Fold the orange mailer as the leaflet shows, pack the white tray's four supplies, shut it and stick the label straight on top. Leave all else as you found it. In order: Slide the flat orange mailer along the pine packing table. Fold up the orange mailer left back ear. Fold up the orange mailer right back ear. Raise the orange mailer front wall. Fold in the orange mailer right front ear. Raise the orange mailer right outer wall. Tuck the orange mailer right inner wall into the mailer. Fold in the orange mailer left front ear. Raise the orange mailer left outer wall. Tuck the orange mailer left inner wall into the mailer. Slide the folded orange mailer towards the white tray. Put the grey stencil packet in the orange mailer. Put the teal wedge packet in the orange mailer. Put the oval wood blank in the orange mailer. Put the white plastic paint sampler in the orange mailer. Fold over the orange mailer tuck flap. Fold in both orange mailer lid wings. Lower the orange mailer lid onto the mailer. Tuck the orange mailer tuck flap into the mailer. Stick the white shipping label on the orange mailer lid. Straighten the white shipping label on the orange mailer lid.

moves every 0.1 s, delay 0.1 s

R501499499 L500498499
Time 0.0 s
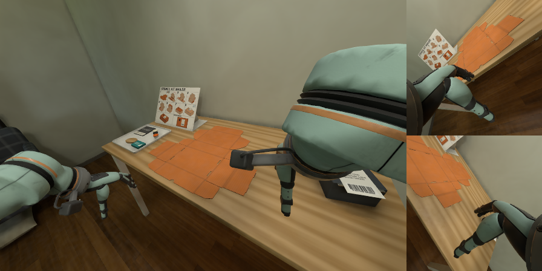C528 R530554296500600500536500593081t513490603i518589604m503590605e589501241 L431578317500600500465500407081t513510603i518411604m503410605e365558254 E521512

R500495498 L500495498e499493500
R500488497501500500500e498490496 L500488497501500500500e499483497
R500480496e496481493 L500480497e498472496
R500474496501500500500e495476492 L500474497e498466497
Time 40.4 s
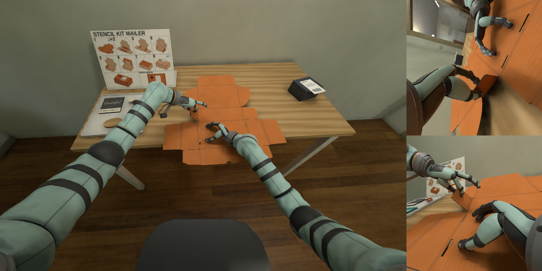C554 R505634352415552511506490599060t512503604i518575606m503575605e574617259 L487621378511590543401512501030t513465605i523455602m503391600e431588296 E500546

L513493482498498506500
L510495481497498506500t499495497m500487491
Rm493502500 L507497480495499504500t499499498
L505499480493500502500t500500499m500488492
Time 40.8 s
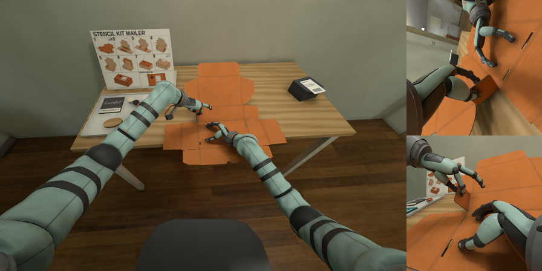C554 R505634352415552511506490599060t513503604i518575606m503575605e574617259 L492619370501592540400502497033t509467604i523457602m503385596e428590294 E500546

L502501480493500501500t503496498m500493495
L501504481493500500500t507488497m500495497
L501506482493500499500t507486496m500495496
R501509499498500498500 L501509483492500499500
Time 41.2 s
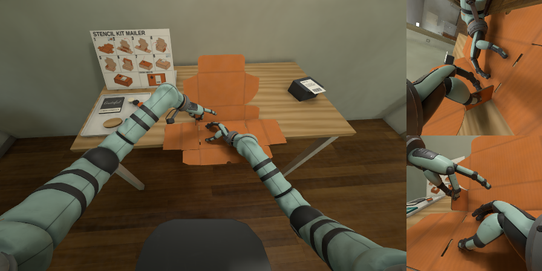C554 R505634352415552510506490599060t513503604i518575606m503575605e574617259 L492621361500595531400501495041t507472604i520462599m503375589e426592292 E500546

Rm493502501 L501509486493501499500
L501505491496501500500
L501502496498500500500
Rm493503501
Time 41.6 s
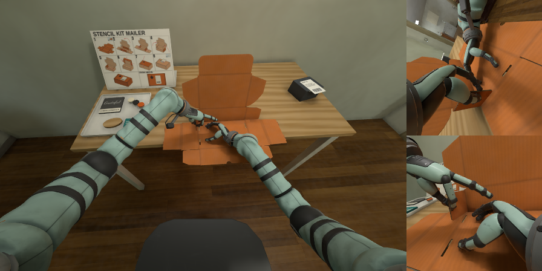C554 R505634352416553510506490599060t513503604i518575606m503575605e574617259 L493624357500597524400501496041t507471604i520462599m503372587e426593291 E500546

hold
hold
Rt491498499 Lm500510509
Lm500513511
Lm500513511
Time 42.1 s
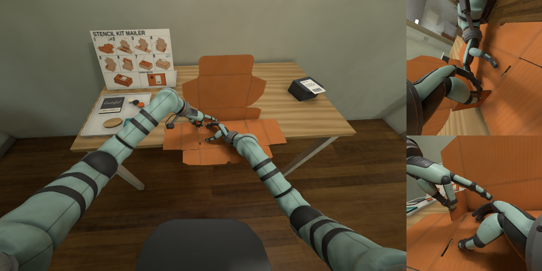C554 R505634352416553510506490599060t513503604i518575606m503575605e574617259 L493624357500597523400501495037t507471604i520462599m503379594e426593291 E500546

Lm500514509
Rm493504501 Lm499515508
Lm499515507
Ri500500499 Lm500515506
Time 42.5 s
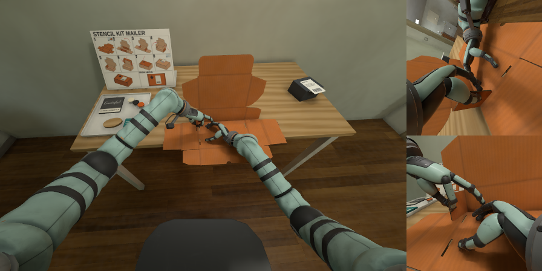C554 R505634352416553510506490599060t513503605i518575606m503575605e574617259 L493624357501597524400502495030t507471604i520462599m502395603e426593291 E500546

Lm500516505
Rm494504501 Lm500516504
Ri500501500 Lm500516503
Lm501516501
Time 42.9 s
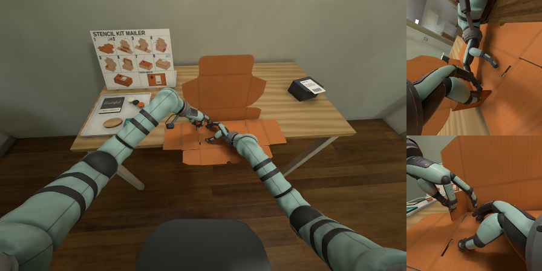C554 R505634352416553510506490599059t513503605i518575605m503575605e574617259 L493625357500597523400501495020t507470604i520461599m502414609e426593291 E500546

Lm501516500
hold
hold
hold
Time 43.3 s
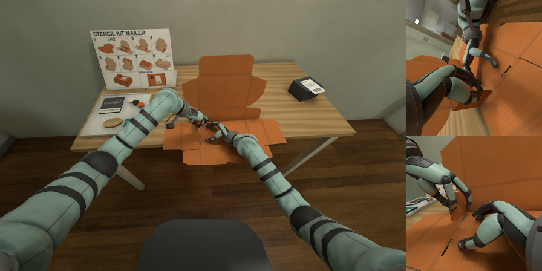C554 R505634352416553510506490599060t513503605i518576605m503575605e574617259 L493624357500597523400501495012t507470604i521461599m503430609e426593291 E500546

hold
hold
Rt491497498
Rm494505501
hold
Rt492498499
Rt492499499
hold
Rt492500499
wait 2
Rt492501499
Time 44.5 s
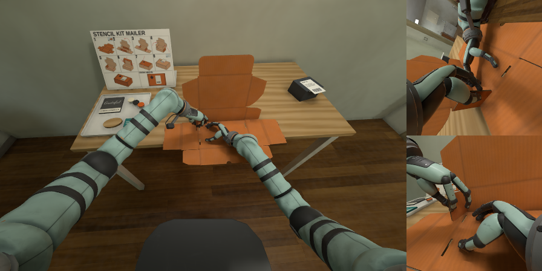C554 R505634352416553511506490599060t513504604i518576605m504576605e574617259 L493625357500597524400501495012t507470604i521461599m503430609e426593292 E500546

hold
hold
Rt492502499
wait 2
Rt492503500
Rm493504501
hold
Rt492503500
Lm501502498
Lm501515497
hold
Lm500515496
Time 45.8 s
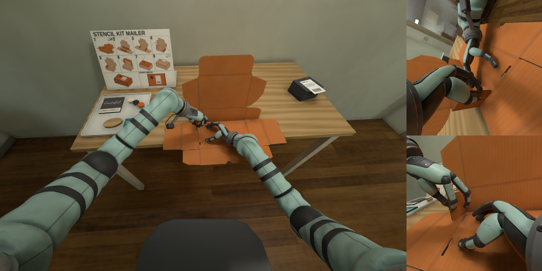C554 R505634352416553510506490599059t513504604i518576605m504576605e574617259 L493625357500597524400501495007t507470604i521461599m504440606e426593292 E500546

R501509500 Lm500514494
Lm500514494
Lm501513493
Rt492502499m493503501 Lm501512492
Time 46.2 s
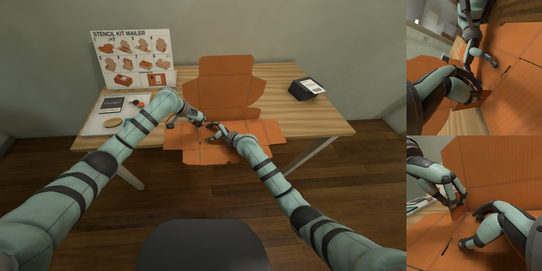C554 R505634352416553510506490599059t513504604i518576605m504576605e574617259 L493625357500597524400501495000t507470604i521461599m504457600e426593292 E500546

Lm501510492
hold
Lm501511491
hold
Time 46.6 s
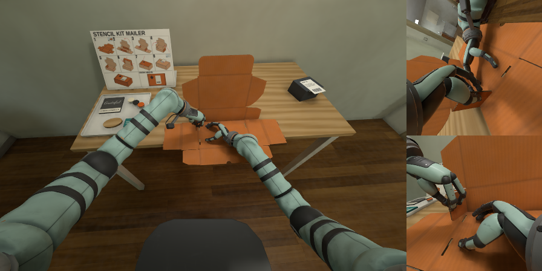C554 R505634352416553510506490599059t513504604i518576605m504576605e574617259 L493625357500597523400501495000t507471604i520462599m503459597e426593292 E500546

Rt492502500 Lm501510492
Lt507486496i497505496m500509493
Rt492501500 L500502498500500499500i496506496
L500505496501500498500t507485496i496507495m500508493
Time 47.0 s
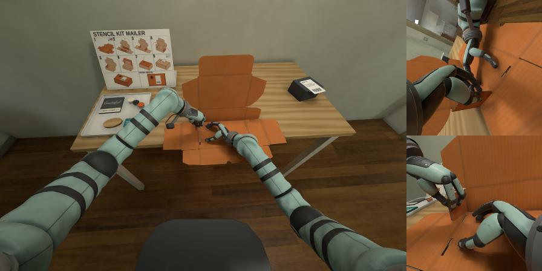C554 R505634352416553510506490599059t513504605i518576605m504576605e574617259 L493625356501597524400502496000t507472605i519463598m504460597e425593291 E500546

Rt492501499 L500507497500499500500
L501508501498498504500
Rt492500499 L501508505497498506500
Rt492499499 L501508509497499506500
